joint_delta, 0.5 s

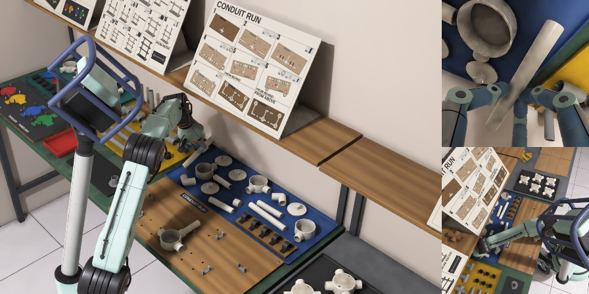R joints -57 25 72 -29 58 -43, 442 492 73, 37 16 -91, -33 94 3, 12, tips 0 -18 144, 6 11 142, -5 11 142. Torso joints 17. Base. Camera -88 -1115 1294, 29 76 -58, 93 -36 0

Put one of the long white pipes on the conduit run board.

R492386655539493700503t500526483i478480478m521480478 B500500500
